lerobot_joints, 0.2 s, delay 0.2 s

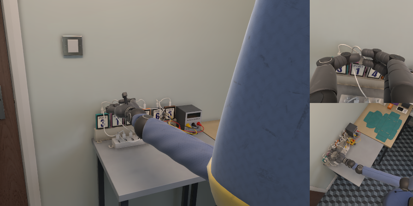R joints 17 -5 10 78 13 -8 75, 1024 -376 188, 93 -34 -12, -33 -94 12, 2, tips 0 -13 158, 15 9 159, -15 14 160. Torso joints 936. Base. Camera 48 349 602, 67 -67 -31, -70 -72 4
{"j1.pos": 16.7, "j2.pos": -5.4, "j3.pos": 10.5, "j4.pos": 77.5, "j5.pos": 12.5, "j6.pos": -7.8, "j7.pos": 74.6, "grip.pos": 2, "thumb_x.pos": 0.0, "thumb_y.pos": -13.3, "thumb_z.pos": 158.0, "index_x.pos": 15.2, "index_y.pos": 9.2, "index_z.pos": 158.7, "middle_x.pos": -15.2, "middle_y.pos": 13.8, "middle_z.pos": 160.4, "t1.pos": 936.0, "forward.pos": 0.0, "left.pos": 0.0, "turn_left.pos": 0.0}

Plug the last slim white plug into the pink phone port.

{"j1.pos": 20.4, "j2.pos": -4.3, "j3.pos": 11.3, "j4.pos": 71.6, "j5.pos": 11.5, "j6.pos": -5.9, "j7.pos": 75.6, "grip.pos": 0, "thumb_x.pos": 0.0, "thumb_y.pos": -5.3, "thumb_z.pos": 153.1, "index_x.pos": 15.2, "index_y.pos": 5.3, "index_z.pos": 155.9, "middle_x.pos": -15.2, "middle_y.pos": 4.3, "middle_z.pos": 155.9, "t1.pos": 936.0, "forward.pos": 0.0, "left.pos": 0.0, "turn_left.pos": 0.0}
